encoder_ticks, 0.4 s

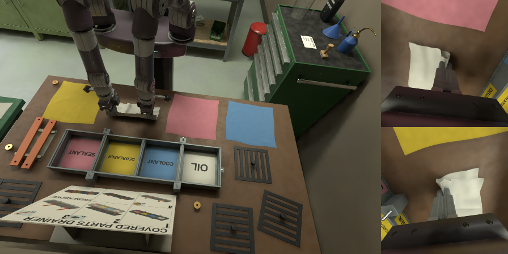R joints -16 38 31 99 1 11 -75, 396 -92 33, 0 0 -100, -100 0 0, 3. L joints -18 38 30 100 1 12 -73, 392 83 35, 0 0 -100, 100 1 0, 2. Torso joints 802. Base. Camera 916 264 812, -53 2 -85, -9 99 8
1865,2480,2398,3180,2060,2179,1197,3,1849,2480,2390,3190,2064,2181,1213,2,802,0,0,2048

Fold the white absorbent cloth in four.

1867,2509,2390,3149,2034,2190,1220,23,1853,2508,2386,3160,2055,2180,1217,22,802,0,0,2048
